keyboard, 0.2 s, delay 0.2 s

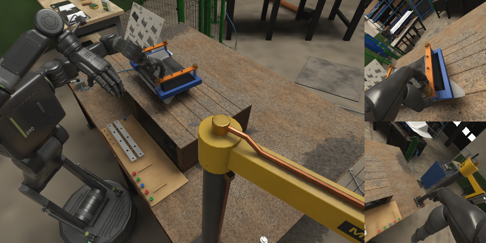R -271 452 595, -1 100 0, 94 0 -33, 96, tips 15 -12 123, 21 106 124, 4 106 125, -13 107 122, -28 104 102. L -163 693 966, 0 100 0, -63 0 -78, 34, tips 15 -22 124, 24 -72 125, 6 -72 125, -10 -40 66, -22 -39 60. Base. Camera 1090, -4 73 69, 100 5 0

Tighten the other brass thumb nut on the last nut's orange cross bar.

L> x13 thumb 0 -9 0 index 0 8 0 middle 0 8 0
